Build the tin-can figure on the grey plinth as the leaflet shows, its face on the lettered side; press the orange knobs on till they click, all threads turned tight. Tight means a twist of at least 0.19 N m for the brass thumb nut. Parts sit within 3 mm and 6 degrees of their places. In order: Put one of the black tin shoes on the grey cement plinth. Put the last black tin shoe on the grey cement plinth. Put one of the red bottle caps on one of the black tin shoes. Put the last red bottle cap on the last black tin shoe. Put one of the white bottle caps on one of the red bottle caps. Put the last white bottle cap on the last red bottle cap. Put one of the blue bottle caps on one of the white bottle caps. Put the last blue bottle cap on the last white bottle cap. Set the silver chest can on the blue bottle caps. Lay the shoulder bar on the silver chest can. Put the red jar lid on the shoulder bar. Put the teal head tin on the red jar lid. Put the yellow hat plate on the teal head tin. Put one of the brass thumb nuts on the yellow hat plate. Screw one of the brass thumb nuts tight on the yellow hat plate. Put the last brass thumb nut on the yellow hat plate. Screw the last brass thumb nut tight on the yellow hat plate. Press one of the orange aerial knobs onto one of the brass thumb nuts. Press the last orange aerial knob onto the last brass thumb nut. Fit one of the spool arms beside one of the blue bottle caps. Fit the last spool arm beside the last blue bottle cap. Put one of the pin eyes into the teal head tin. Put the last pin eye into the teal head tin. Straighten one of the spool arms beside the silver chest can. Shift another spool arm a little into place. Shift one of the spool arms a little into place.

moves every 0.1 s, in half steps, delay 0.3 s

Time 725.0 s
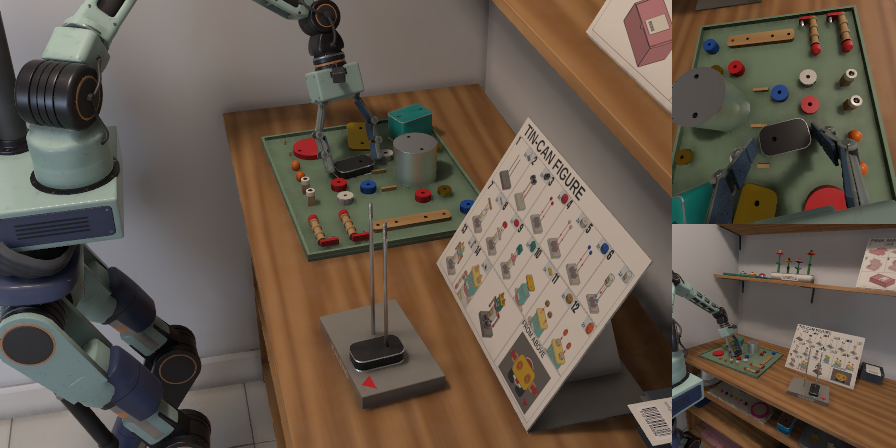C533 R499745689520590462411501455092e412637698

R500500500500500500490
R500500500500500500490
hold
hold
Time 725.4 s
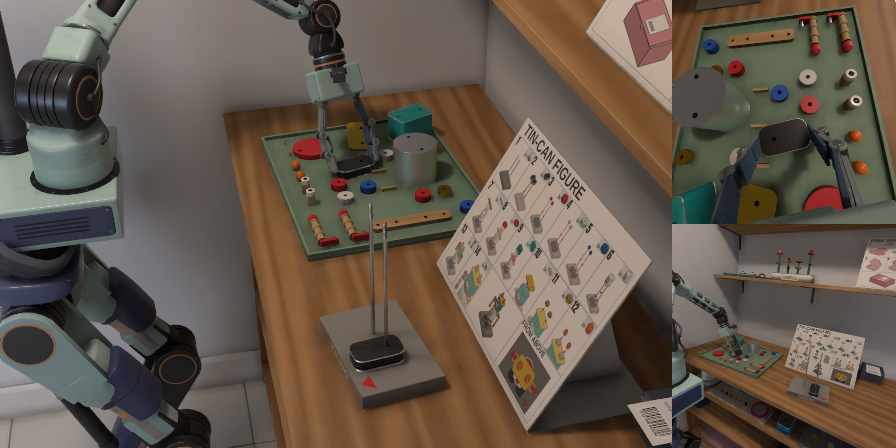C533 R499745689520590462411501455077e412637698

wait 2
R500480500
R501456497
R501428488
R500410473
R501406457498502501500
R501408444498504501500
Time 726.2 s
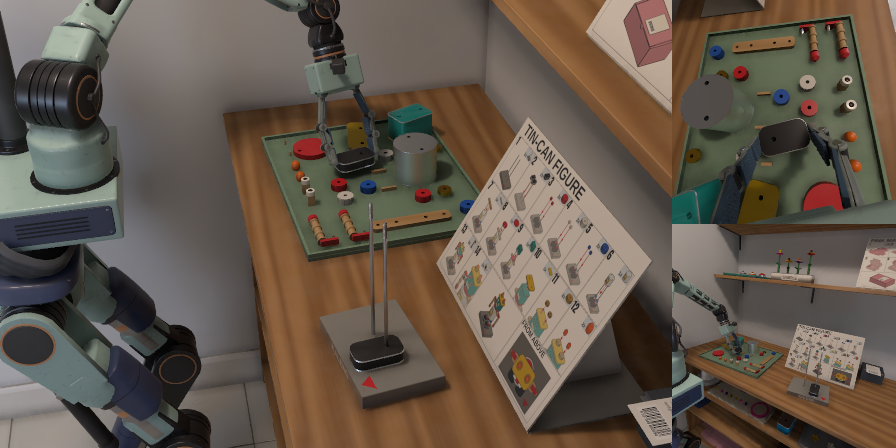C533 R499739689520590462411501455077e411634697

R501414432
R501420423498504501500
R502424416498504501500
R503430413498504501500e491456460
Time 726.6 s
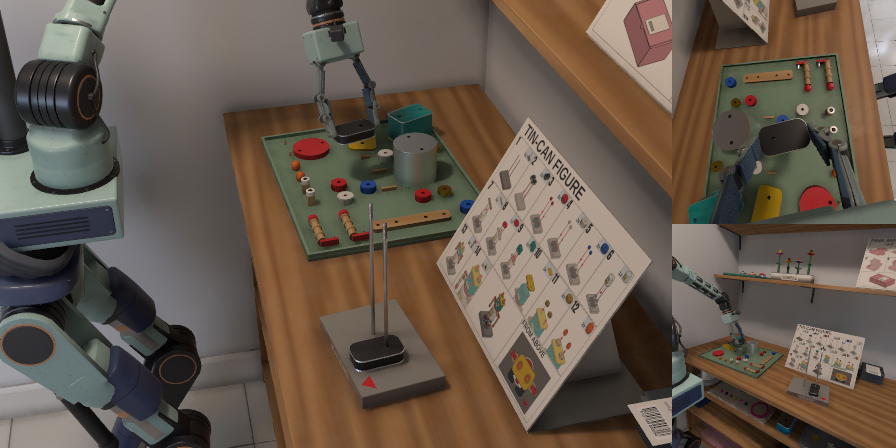C533 R499719679520590462410501456077e407621690

R502434407500504500500e490460458
R500438408500504500500e493462456
R502442402498504501500e496464453
R502446402497504499500
